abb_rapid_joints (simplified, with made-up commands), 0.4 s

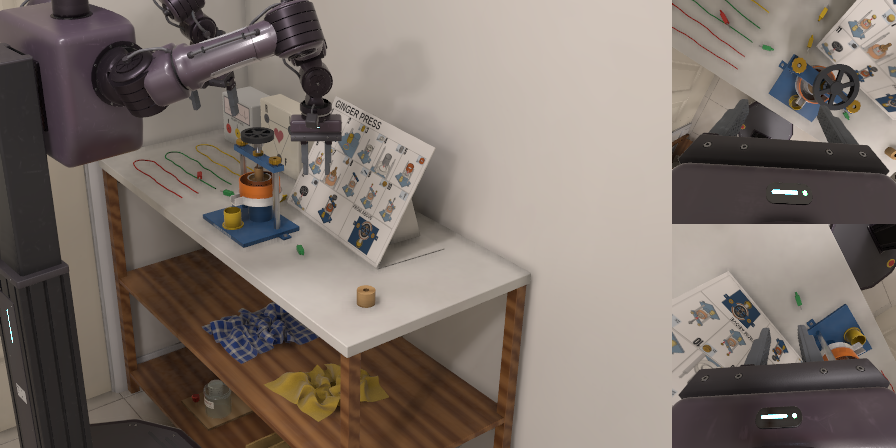R joints 119 41 -129 103 -66 16 98, 487 -226 214, 0 0 -100, -77 64 0, 36. L joints 131 18 -115 120 -69 16 32, 419 66 297, 22 10 -97, 42 -91 0, 94. Torso joints 816. Base. Camera -760 -1754 1040, 58 68 -44, 76 -65 0
T_ROB_R: MoveAbsJ [119.1,41.0,-129.3,103.5,-66.3,16.3,98.2], v10, fine, tool0;
T_ROB_R: g_MoveTo 36.4;
T_ROB_L: MoveAbsJ [130.7,18.0,-115.1,120.1,-69.3,15.7,32.3], v10, fine, tool0;
T_ROB_L: g_MoveTo 94.4;
Set_torso [815.9];
Set_base [0.0,0.0,0.0];

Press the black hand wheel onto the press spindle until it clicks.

T_ROB_R: MoveAbsJ [119.0,41.0,-129.4,103.4,-66.3,16.3,98.2], v10, fine, tool0;
T_ROB_L: MoveAbsJ [131.4,18.0,-115.6,120.5,-68.7,16.3,32.5], v10, fine, tool0;
